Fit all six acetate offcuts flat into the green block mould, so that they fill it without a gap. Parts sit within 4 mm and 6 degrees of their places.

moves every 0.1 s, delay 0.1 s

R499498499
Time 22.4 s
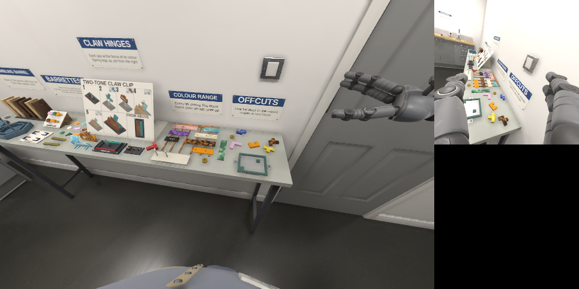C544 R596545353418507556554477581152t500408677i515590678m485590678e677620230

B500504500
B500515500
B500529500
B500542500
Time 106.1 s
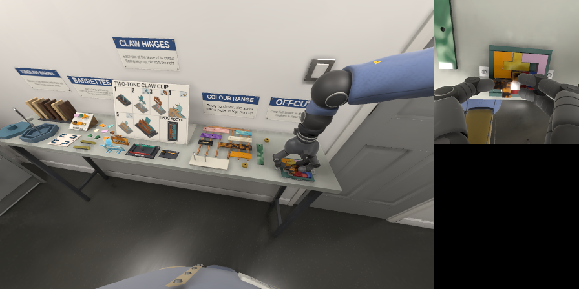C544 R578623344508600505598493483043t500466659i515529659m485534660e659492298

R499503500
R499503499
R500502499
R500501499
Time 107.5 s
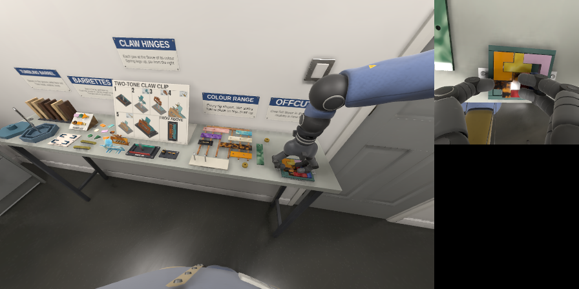C544 R578626344508600505598493483043t500466658i515529659m485534660e659493299

Rt500496502i500505501m500504504
Rm500504504
Rm500505505
Rt500499501i500501501m500505505
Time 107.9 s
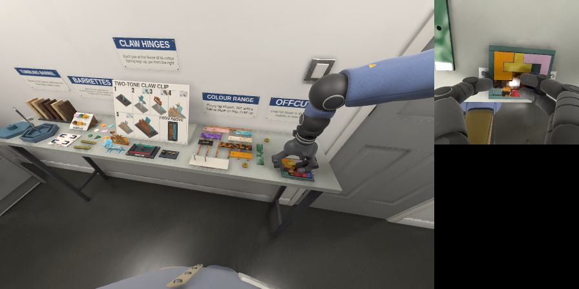C544 R578625344508600505598493483049t500463660i515534660m485535662e659492299

R500500499m500506505
R500499499m500507505
R500496499m500508504
R500493499m500508504
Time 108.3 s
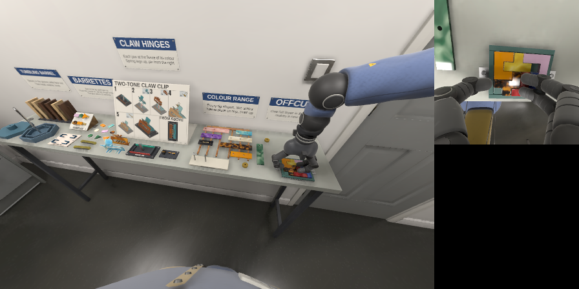C544 R578624344508600505598493483051t500462661i515535661m485536665e659492299

R501485497
R503473495t500500501i500501502m500497496
R507465491m500494495e510485473
R513461487m500495495e514485465
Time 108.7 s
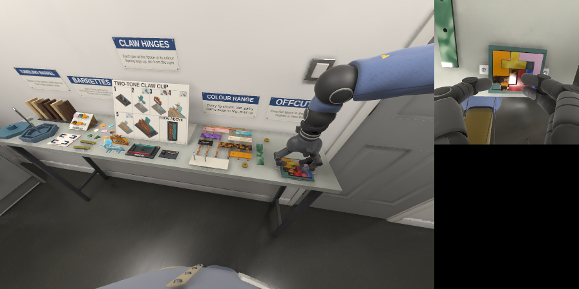C544 R579618343508600505598493483054t500462661i515535661m485542668e660489294

R518461483i500501501e518490459
R522464479m500499499e521496455
R520471481
R513481487
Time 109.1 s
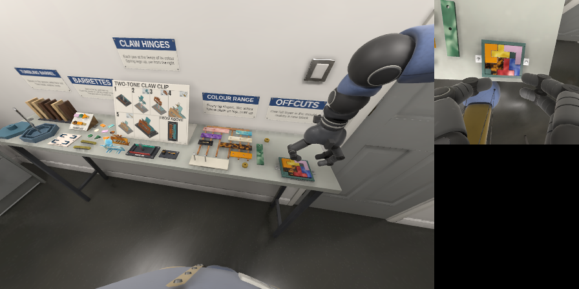C544 R588600335507600506598494484052t500462662i515536663m485537663e669484273

R506490493
hold
hold
R499499499
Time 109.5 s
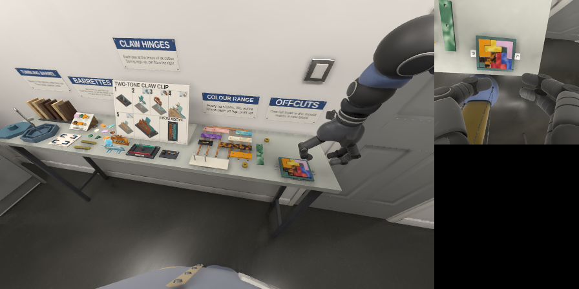C544 R591597333508600505598493484053t500462662i515536663m485537663e670484270

hold
hold
hold
hold
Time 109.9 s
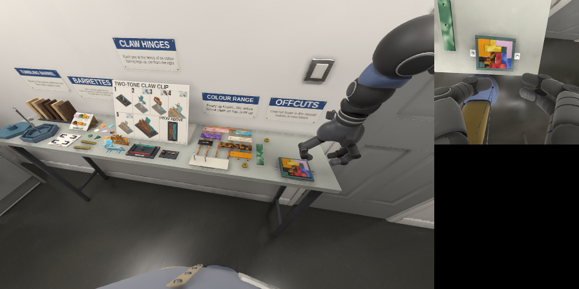C544 R591597333508600505598493483053t500462662i515536663m485537663e670484270

hold
hold
hold
hold
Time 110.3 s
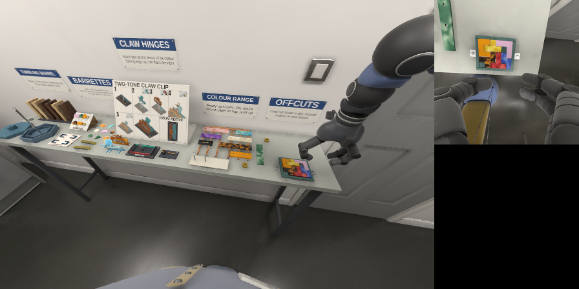C544 R591597333508600505598493483053t500462662i515536663m485537663e670484270

hold
hold
hold
hold
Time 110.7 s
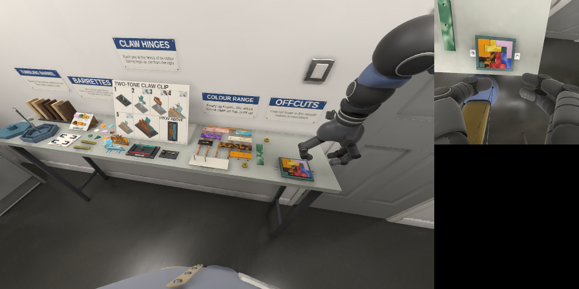C544 R591597333508600505598493483053t500462662i515536663m485537663e670484270

done
